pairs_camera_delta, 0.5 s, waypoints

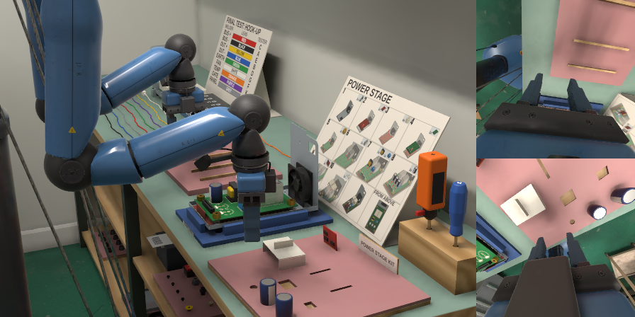R 25 133 1413, 2 94 34, 3 34 -94, 43. L -131 -49 1870, 3 94 33, 93 -14 33, 50. Base. Camera 704, -3 -94 -33

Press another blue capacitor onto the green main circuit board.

R: position x=+26 y=+60 z=-83 rotation rx=-1.1 ry=-20.9 rz=-7.8 | L: position x=+0 y=+0 z=+0 rotation rx=-0.2 ry=-0.4 rz=-0.2 | base forward=+0 left=-1 turn_left=+0.0
